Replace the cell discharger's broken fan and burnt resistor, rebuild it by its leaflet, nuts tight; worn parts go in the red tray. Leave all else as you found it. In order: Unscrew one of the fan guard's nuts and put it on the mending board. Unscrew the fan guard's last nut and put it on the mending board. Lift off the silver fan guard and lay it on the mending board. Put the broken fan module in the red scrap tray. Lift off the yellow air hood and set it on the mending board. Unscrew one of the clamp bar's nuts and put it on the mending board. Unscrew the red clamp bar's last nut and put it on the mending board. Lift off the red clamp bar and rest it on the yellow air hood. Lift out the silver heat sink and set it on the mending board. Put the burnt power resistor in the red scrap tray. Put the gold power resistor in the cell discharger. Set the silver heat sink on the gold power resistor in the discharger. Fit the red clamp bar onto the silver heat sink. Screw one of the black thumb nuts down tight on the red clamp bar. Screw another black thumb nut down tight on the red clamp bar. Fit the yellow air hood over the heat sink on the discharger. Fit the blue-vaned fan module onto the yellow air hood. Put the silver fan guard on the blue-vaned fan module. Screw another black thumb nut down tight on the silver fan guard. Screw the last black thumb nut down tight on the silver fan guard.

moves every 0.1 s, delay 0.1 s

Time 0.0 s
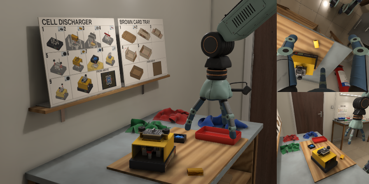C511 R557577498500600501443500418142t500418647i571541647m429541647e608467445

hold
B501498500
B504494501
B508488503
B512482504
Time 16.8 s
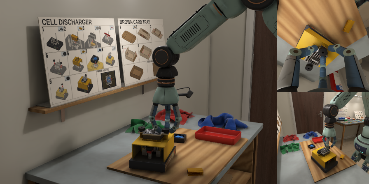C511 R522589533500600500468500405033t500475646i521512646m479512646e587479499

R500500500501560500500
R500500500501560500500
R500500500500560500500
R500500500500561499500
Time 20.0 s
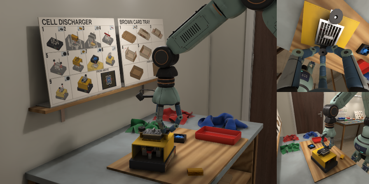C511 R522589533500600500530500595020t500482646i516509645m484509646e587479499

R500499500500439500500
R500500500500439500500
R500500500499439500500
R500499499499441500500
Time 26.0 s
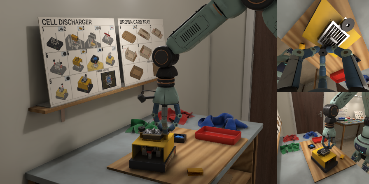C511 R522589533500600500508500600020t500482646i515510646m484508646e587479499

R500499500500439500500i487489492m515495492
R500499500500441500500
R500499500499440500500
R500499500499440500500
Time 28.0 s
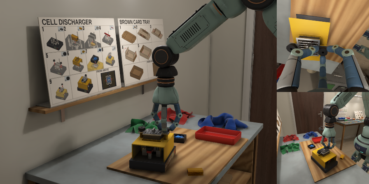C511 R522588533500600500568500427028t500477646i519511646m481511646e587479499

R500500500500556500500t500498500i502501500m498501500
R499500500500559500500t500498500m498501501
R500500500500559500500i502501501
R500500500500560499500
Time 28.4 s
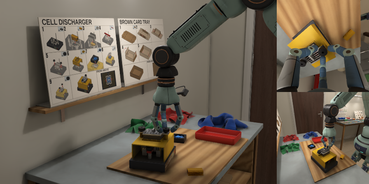C511 R522588533500600500490500401033t500475646i521512646m479512646e587478499

R500500500500560499500
R500500500500559500500m499500500
R500500500500559500500
R500500500500560499500
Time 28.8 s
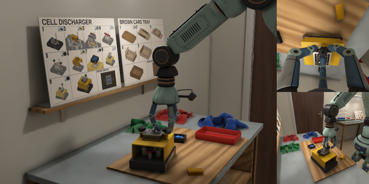C511 R522588533500600500416500446034t500475647i522512647m478512647e587478499

R500500500500560499500
R500500500500561500500
R500500500500561500500
R500500500500560500500
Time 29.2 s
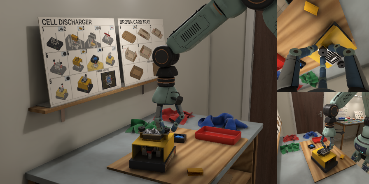C511 R522588533500600500406500533034t500475647i522512647m478512647e587479499

R500500500500559499500
R500500500500559499500
R500500500501560500500
R500500500501560500500
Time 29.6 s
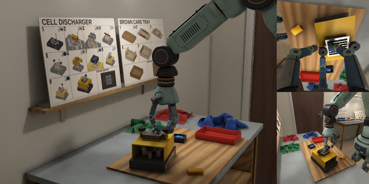C511 R522588533500600500456500590034t500475647i522512647m478512647e587479499

R500500500500559500500
R500500500500559500500
R500500500500559500500
R500500500500560500500
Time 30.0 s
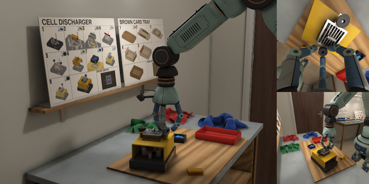C511 R522588533500600500541500591034t500475647i522512647m478512647e587479499

R500500500500561499500
R500500500500560499500t500502500i497499500m502499500
R500500500501560500500t500505500i495497500m504498500
R500500500501560500500m504498500
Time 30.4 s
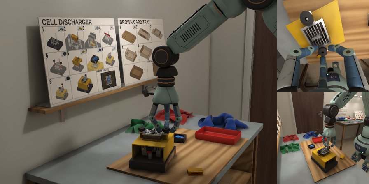C511 R522588533500600500597500524032t500476647i521512647m479512647e587479499

R500500500500542500500t500505500i495497500m505498500
R500500500500518500500t500504500m504498500
R500500500500504500500t500503498i495497497m504498498
Rt500506497i490495495m508495496
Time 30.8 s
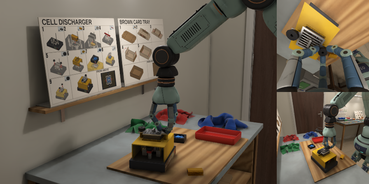C511 R522588533500600500597500475023t500480647i517509647m483510647e587478499

R500500500500499500500t500508496i488494493m510494494
R500499500500482500500
R500499499500458500500
R500499499500444500500
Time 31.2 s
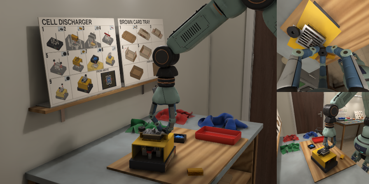C511 R522588534500600500600500504021t500481646i516509646m484509646e587479499

R500499499500440500500t500509496i488493494m511494494
R500499499500440500500t500511495i486492493m513493493
R500499500499441500500i485492492m514493493
R501499500499440500500
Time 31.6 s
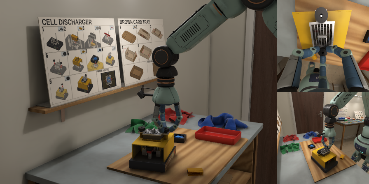C511 R522588533500600500559500581020t500482646i515509646m484509646e587479499

R501499500500440501500
R501499499500439501500
R501499500500439500500
R501499500500440500500
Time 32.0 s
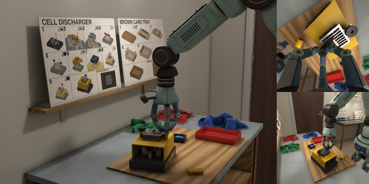C511 R522588533500600500475500597020t500482646i515509646m484509646e587479499

R501499500499440500500
R501499500499441500500
R501499500500440500500
R500499500500440500500
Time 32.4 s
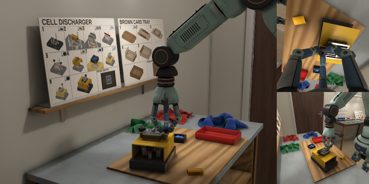C511 R522588533500600500409500541020t500482646i515509646m484509646e587479499

R500499501500440500500
R500499501500440501500
R500499501500440501500
R500499501500441500500
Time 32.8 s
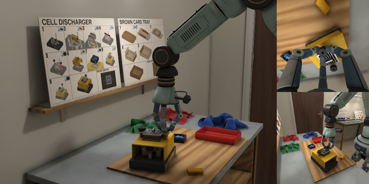C511 R522588533500600500411500454020t500482646i515509646m484509646e587478499

R500499500500440500500
R500499500500440500500
R500499500500441500500
R499499500500439500500
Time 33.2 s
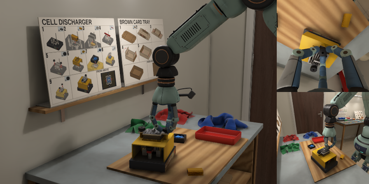C511 R522588533500600500480500402020t500482646i515508646m484509646e587478499

R500500500499440500500
R500500500499440500500
R500500500500441501500
R500499500500458501500
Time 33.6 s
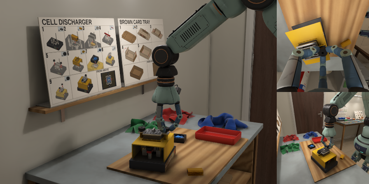C511 R522588533500600500565500424020t500482646i515508646m484509646e587479499

R500497500500482500500
R500497500
Rt500508496i488494494m511494494
Rt500507497i490495495m509495495
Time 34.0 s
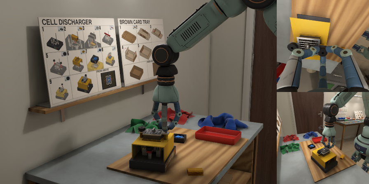C511 R522587533500600500576500435020t500482646i515508646m484509646e587478499

hold
hold
R500495500i490495495
R500488500
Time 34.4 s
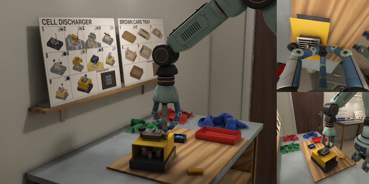C511 R522586533500600500576500435021t500482646i515509646m484510645e588478498

R501485496500503500500
R502485491500508500500
R505490479500519500500
R507497467500531500500
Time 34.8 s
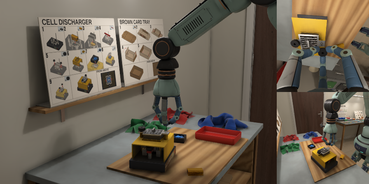C511 R523581531500600500569500428021t500482646i515509646m483510645e590476497

R509511462500540499500i489494495m511494495
R508525463500546499500t500509496i487493493m513493494
R506538469500548500500t500511495i486493492m514492493
R506545475500548500500i485492492
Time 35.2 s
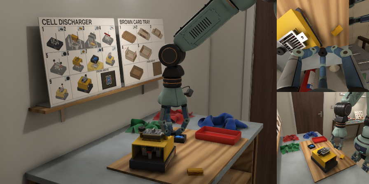C511 R526590513500600500506500400020t500482646i515509646m484509646e591474491

R506548478500547500500
R505546480500544500500
R504541485500534500500
R502532492500518500500
